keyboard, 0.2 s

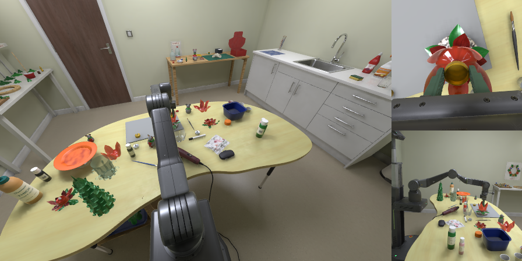R -203 627 886, 0 100 0, 100 0 9, 44. Base. Camera 738, 0 66 75, 100 0 0

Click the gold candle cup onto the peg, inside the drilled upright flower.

> x10
